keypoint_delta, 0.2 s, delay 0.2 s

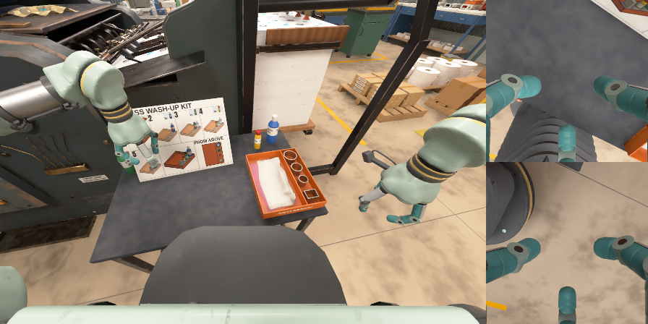R 354 398 199, 2 100 0, 100 -2 8, 55, tips 0 -35 146, 31 18 146, -31 18 146. L -295 372 347, 1 100 0, 26 -1 96, 55, tips 0 35 147, 31 -17 147, -31 -18 147. Base. Head 0 48. Camera 601, 0 75 67, 100 0 0

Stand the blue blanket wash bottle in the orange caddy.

R501500500504501501495501500t500500500i501501500m500500500 L501500500501500505498500497t500500500i500499500m500500500 B512482372 E500500
